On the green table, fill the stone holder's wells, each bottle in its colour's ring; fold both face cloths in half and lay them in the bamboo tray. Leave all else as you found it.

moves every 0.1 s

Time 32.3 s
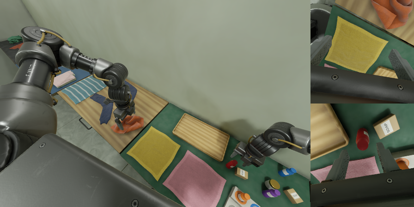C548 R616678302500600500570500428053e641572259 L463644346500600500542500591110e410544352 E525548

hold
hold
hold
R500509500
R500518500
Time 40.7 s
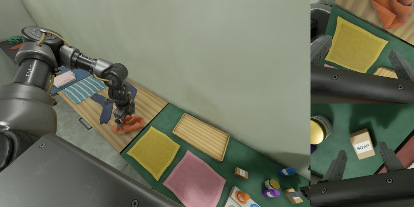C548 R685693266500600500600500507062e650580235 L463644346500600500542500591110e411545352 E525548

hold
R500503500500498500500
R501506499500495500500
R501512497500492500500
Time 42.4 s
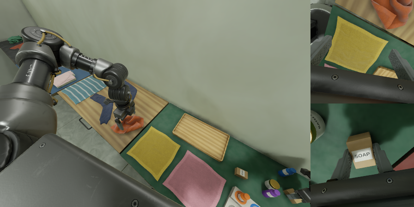C548 R685702265500600500598500518040e646589238 L463644346500600500542500591110e410545352 E525548

hold
hold
R500500500500500500495
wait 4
R500492500
R500482500
R500466499e516470481
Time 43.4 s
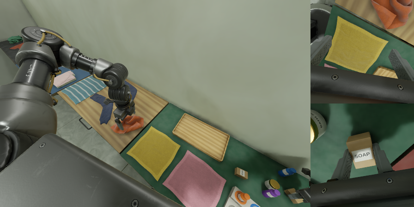C548 R685699265500600500598500518040e647585237 L463644346500600500542500591110e410545352 E525548

R499454499e518464475
R495444498
R488446496500501501500
R473459490500507501500
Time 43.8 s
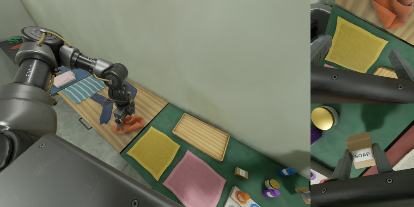C548 R683680264500600500598500517040e654570226 L463644346500600500542500591110e410545352 E525548

R459476484500514500500
R449494480500519500500
R447505480500521501500
R445511479500522501500
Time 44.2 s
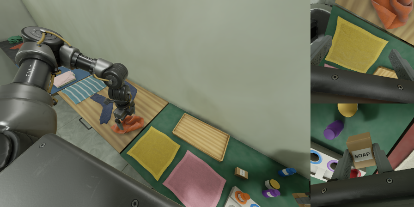C548 R665675257500600500600500495040e657565211 L463644346500600500542500591110e411545352 E525548

R446512480500522501500
R446511480500522501500
R446511480500522501500e499506493
R445511479500522500500
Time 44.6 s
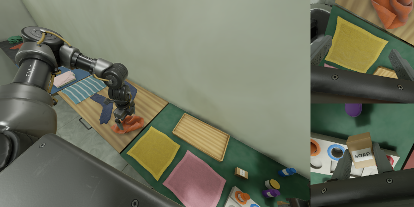C548 R644679249500600500594500465040e656568205 L463644346500600500542500591110e410545352 E525548

R445511479500522500500
R446512479499522501500
R448513481500521501500
R453520482500519501500
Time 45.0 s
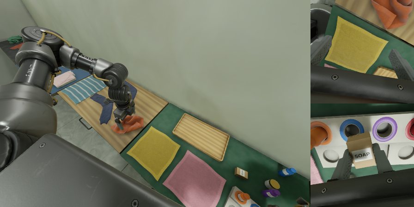C548 R623684241500600500580500439040e655574207 L463644346500600500542500591110e410545352 E525548

R461527485500515500500
R476527490500509500500
R489522496
R497512499
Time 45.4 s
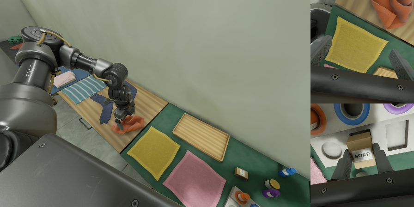C548 R612694237500600500570500429040e653583210 L463644346500600500542500591110e410545352 E525548

R500505500
hold
hold
hold
R500504499
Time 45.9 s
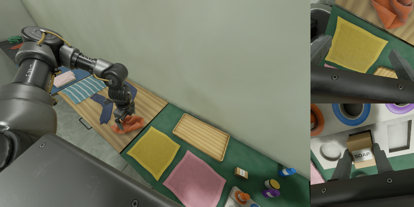C548 R612695237500600500570500429040e652584210 L463644346500600500542500591110e410545352 E525548

R500509499
R500512499
R500512500e498505508
R500508500e499503506
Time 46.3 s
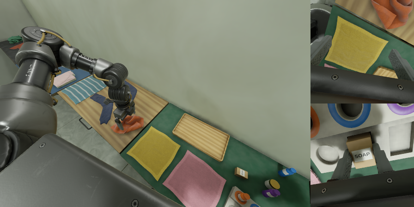C548 R611700237500600500570500429040e652586212 L463644346500600500542500591110e410545352 E525548

Re499502502
hold
hold
hold
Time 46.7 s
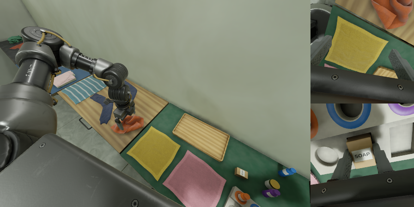C548 R612700237500600500570500429040e652586212 L463644346500600500542500591110e410545352 E525548

R500501500500500500527
hold
hold
hold
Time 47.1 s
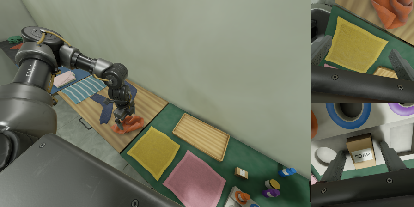C548 R612700237500600500570500429067e651587212 L463644346500600500542500591110e410545352 E525548

hold
hold
R500496500
R500489500
R495480496
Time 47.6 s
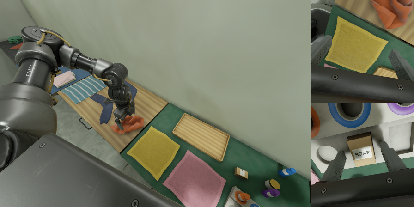C548 R612698237500600500570500429067e652586212 L463644346500600500542500591110e410545352 E525548

R485473490
R472475483
R461484477
R455493473
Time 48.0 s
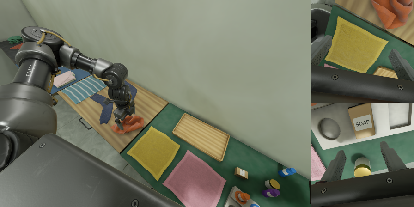C548 R600690230500600500570500429067e652584210 L463644346500600500542500591110e411545352 E525548

R455497473e491523511
R462498477
R473498483
R484499490
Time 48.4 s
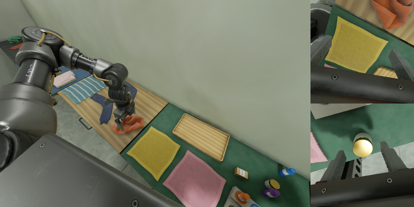C548 R586689222500600500570500429067e649593213 L463644346500600500542500591110e411545352 E525548

hold
R498500499
hold
R500500500
R500501500
R501505500
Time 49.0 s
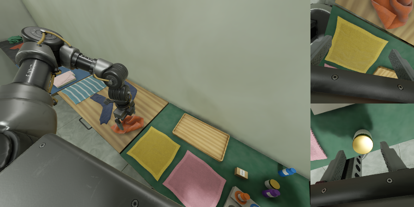C548 R585689221500600500570500429067e648594213 L463644346500600500542500591110e410545352 E525548

R501511499
R501520499
R500526499
R500524500
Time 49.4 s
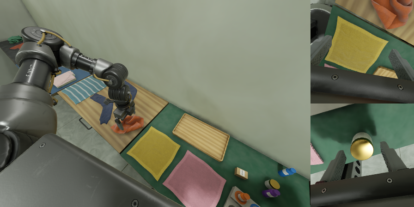C548 R586696221500600500570500429067e647597211 L463644346500600500542500591110e410545352 E525548

R500516501
R500508501
hold
hold
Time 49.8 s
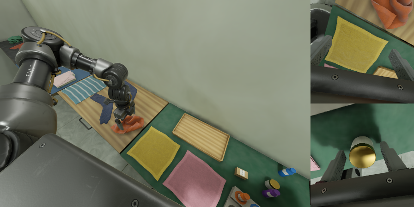C548 R586700221500600500570500429067e646600210 L463644346500600500542500591110e410545352 E525548

hold
R500500499500500500475
hold
hold
hold
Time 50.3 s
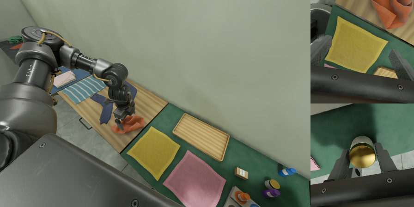C548 R586700221500600500570500429044e646600210 L463644346500600500542500591110e410545352 E525548

hold
hold
hold
R500499500500500500497
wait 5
R500493500
R501486503
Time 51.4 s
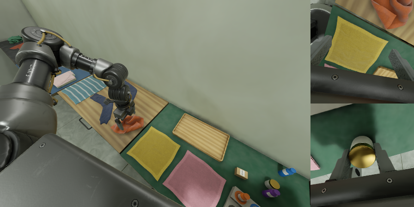C548 R586700221500600500570500429044e646599210 L463644346500600500542500591110e410545352 E525548

R507481517
R514482532e506485532
R519486545e505483539
R521491549e503483537
